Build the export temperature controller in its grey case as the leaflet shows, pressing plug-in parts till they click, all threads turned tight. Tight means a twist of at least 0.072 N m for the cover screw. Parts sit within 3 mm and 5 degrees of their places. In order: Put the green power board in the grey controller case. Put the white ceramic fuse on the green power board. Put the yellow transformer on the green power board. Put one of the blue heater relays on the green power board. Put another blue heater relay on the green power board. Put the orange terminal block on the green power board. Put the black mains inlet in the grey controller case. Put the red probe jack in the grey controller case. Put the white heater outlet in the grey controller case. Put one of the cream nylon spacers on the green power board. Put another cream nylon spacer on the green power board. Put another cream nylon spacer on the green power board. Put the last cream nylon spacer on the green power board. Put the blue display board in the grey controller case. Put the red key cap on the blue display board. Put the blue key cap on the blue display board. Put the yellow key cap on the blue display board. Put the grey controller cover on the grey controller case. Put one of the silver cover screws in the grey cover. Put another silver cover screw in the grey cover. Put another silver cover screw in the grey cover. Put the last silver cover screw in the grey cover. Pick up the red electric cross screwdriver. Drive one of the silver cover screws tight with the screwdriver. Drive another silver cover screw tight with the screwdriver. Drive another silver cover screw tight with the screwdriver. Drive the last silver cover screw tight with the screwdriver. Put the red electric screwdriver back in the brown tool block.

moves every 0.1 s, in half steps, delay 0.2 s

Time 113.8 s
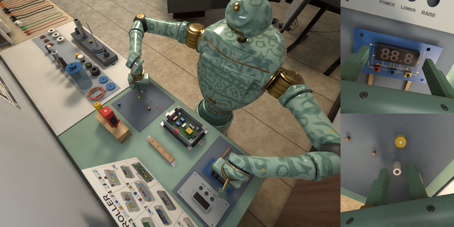C560 R461683395500600500400500500028e464622467 L558681273500600499429501570086e629615278

R502500501500500500472
hold
R500498500
hold
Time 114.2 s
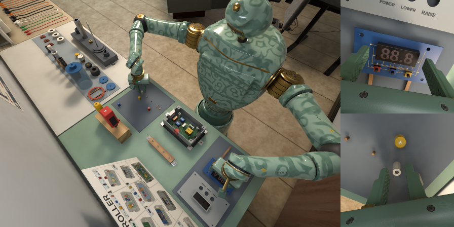C560 R461683395500600500400500500012e464622467 L558681273500600499429501570086e629615278

hold
hold
R502456501
R505414496
R523404477500502500500
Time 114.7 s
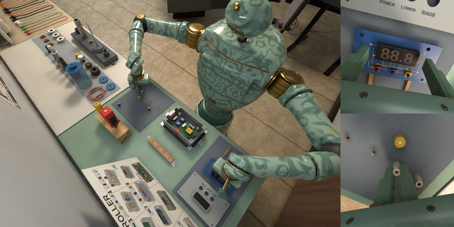C560 R461682396500600500400500500011e464622467 L558681273500600499429501570086e629615278

R544414452
R565448428500504500500
R581482412500506500500e483480400
R586498404501504498500e489484384
